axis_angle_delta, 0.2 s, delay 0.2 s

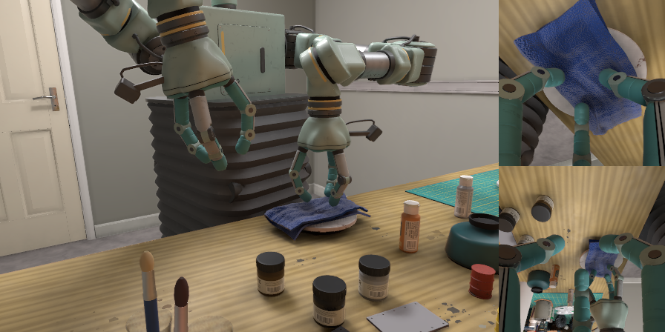R 408 -306 177, 6 25 -97, -74 67 13, 42, tips 0 -29 147, 25 15 146, -25 14 147. L 394 -66 56, 0 0 -100, 98 -22 -1, 42, tips 0 29 147, 25 -14 147, -25 -15 147. Camera 806 -587 276, -75 62 -24, 64 76 -3

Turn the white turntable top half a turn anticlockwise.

right gripper: 4.2; thumb: 0.0 0.0 0.1; index: 0.0 0.0 0.0; middle: 0.0 0.0 0.0
left position: 0.1 0.0 -0.9; rotation: -0.55 -0.68 0.49 0.1; gripper: 4.3; index: 0.0 0.0 0.1; middle: -0.1 0.0 -0.1
